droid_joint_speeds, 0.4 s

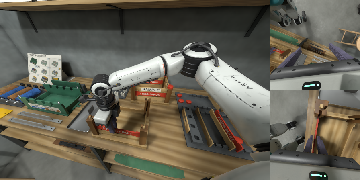R joints 104 14 -107 97 -78 75 22, 418 -10 104, 1 0 -100, 86 -52 0, 19. L joints 148 68 -125 104 114 -104 33, 381 381 297, 0 0 -100, 0 100 0, 128. Torso joints 343. Base. Camera 152 -29 526, 75 -27 -60, -34 -94 0

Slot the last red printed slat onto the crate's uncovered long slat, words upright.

[0.03, 0.01, 0.03, 0.00, 0.03, 0.04, -0.01, 0.85, 0.00, 0.00, 0.00, 0.00, 0.00, 0.00, 0.00, 0.00, 0.000, 0.000, 0.000, 0.000]
